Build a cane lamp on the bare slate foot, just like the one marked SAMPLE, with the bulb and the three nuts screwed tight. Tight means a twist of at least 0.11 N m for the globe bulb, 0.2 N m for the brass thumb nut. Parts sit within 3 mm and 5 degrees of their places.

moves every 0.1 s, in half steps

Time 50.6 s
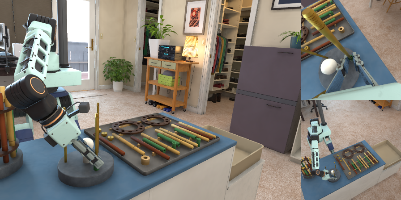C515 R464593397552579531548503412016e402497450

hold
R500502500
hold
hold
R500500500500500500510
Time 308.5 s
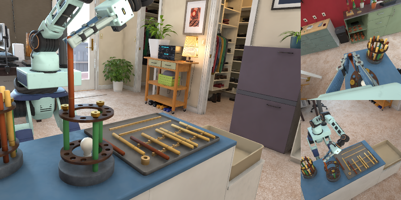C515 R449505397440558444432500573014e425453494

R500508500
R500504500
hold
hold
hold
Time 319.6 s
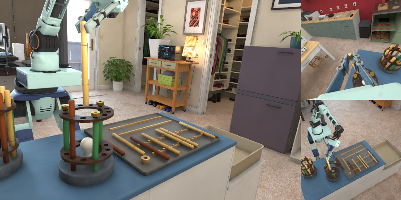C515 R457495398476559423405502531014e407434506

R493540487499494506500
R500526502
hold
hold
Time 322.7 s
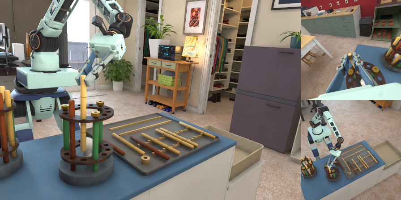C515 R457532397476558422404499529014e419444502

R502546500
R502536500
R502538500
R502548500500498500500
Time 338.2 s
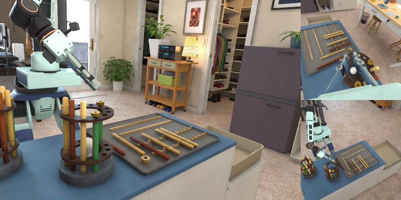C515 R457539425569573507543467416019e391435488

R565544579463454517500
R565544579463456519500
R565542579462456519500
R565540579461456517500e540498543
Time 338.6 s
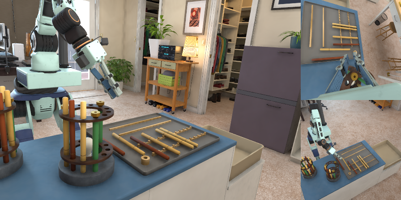C515 R472549443555583505573455448019e398433497

R563542577463456517500
R563544577463456517500
R565542577461458517500
R565540577461458517500
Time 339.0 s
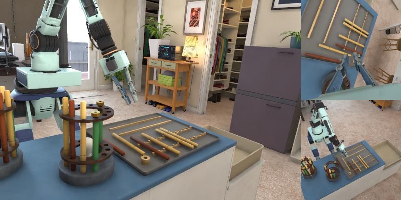C515 R485558459544590497589456489019e408435506

R565542579461456517500
R565542577461456517500
R565542579461456517500
R565540581463456517500
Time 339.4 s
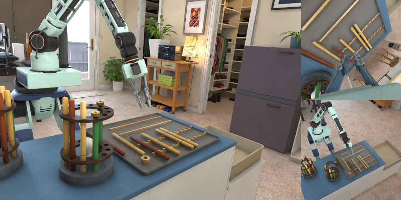C515 R499568476535592483591472531019e423441523

R565544581461456517500
R563552575463458515500
R554572564469466513500
R538588545477476510500
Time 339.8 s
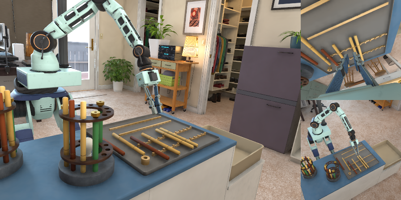C515 R513580492531590469578495563019e436455546

R520578524488486505500
R505554508
R500528500
hold
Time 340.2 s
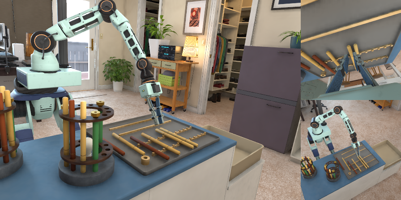C515 R515593496531589466574500567019e442466550

hold
hold
hold
R498512498498500500503
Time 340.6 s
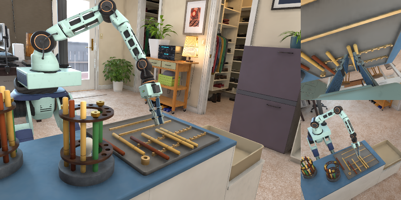C515 R515593496531589466574500567019e442465550

R496524498
R498528498
R500526498
R500524500
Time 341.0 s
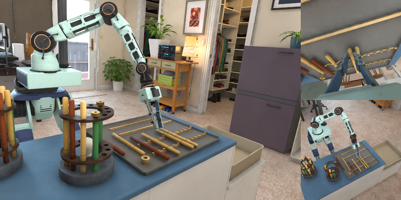C515 R515598495531589466574500567022e444469550

R500522500
R500518498
R500516498
R498512500
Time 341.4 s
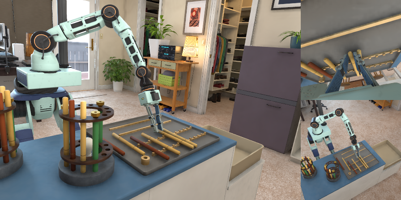C515 R515602495531589466574500567022e446472550

hold
hold
R500500500500500500478
hold
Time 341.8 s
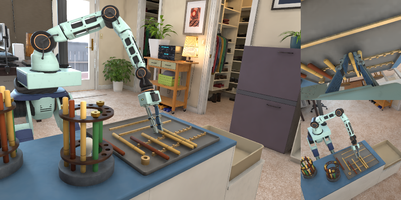C515 R514603495531589466574500567021e446473550

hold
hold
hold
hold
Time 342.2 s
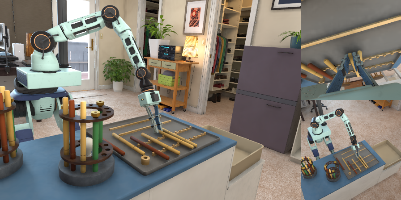C515 R514603495531589466574500567014e446473550

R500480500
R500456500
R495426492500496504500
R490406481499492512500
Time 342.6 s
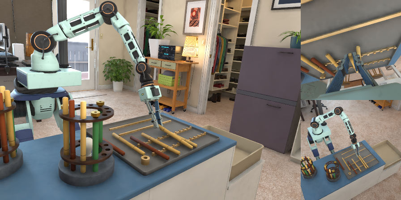C515 R514596495531589466574500568016e442466549

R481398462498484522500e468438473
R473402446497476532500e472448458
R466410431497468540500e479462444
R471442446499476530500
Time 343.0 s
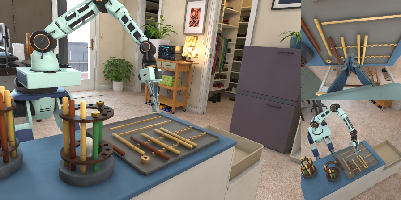C515 R509572484516593468558517580000e436454540

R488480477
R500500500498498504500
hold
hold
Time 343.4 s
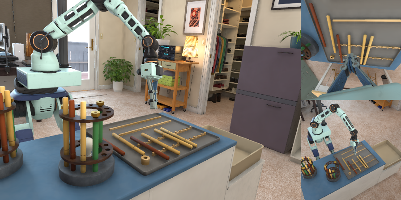C515 R507570481512594468553521582000e436454538

R503498510501504494521
R510500525501510486500
R518522547502520474500
R526552564503528464500
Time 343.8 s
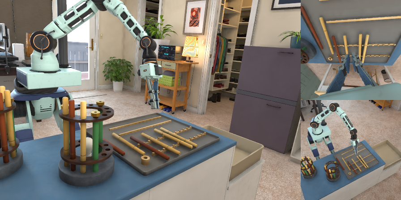C515 R510571486520593468561514578017e434453543

R523580558503526468500
R517592539502518476500
R510582519
R503556508500502496500
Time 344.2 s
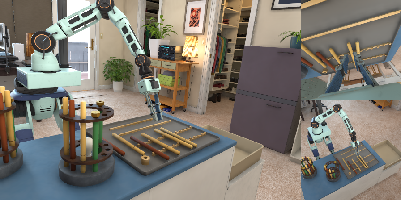C515 R513587495531589466573501568021e440462551

R500526500
hold
hold
hold
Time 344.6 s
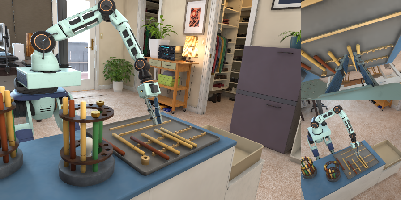C515 R513592496532588466573500568021e441465551

hold
R498512500502500500503
R498524500
R500532500
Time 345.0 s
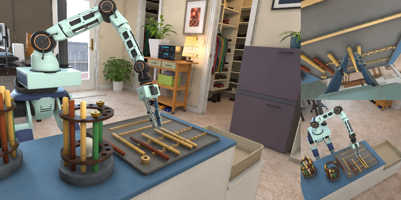C515 R513596496532589466573500568024e442466549

R502534500
R500534498
R500528500
R500516502
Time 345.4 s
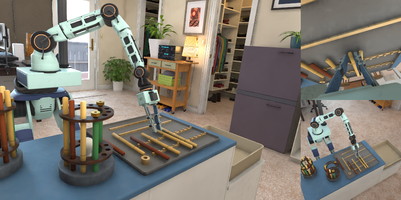C515 R513603495532589466573500568024e445471549

R500506500
R500500500
hold
R500500500500500500476
hold
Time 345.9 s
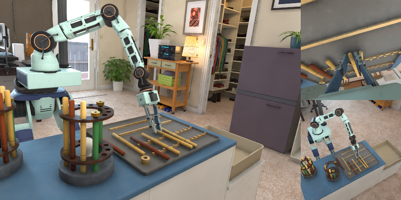C515 R513603495532589466573499568024e445471549

hold
hold
hold
hold
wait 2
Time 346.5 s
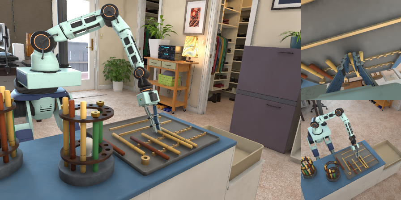C515 R513603495532589466573499568014e445471549

R500480500
R500458498500500502500
R495428492499496506500
R490406481499490512500
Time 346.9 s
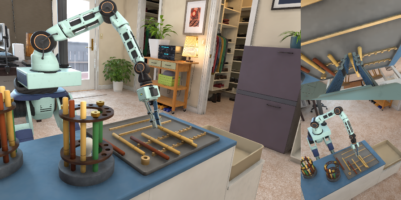C515 R513596495531589467573500568014e442465549

R481398462498484522500
R471400444497476530500
R466408431495470539500
R461416421496466545500
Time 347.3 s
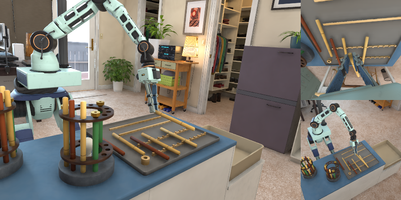C515 R507572484517593469557517580014e435452539

R461420419496464547500
R459418417496464547500
R459418419494464547500e507508463
R461420419494464547500e511516467
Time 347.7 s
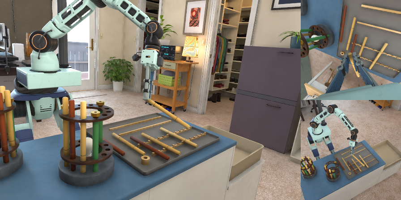C515 R498554466493594467524533591014e434451528

R461420419494462547500e511518465
R459420417494462547500e511520465
R461420421494464547500e513522469
R463420421494464547500e514522471
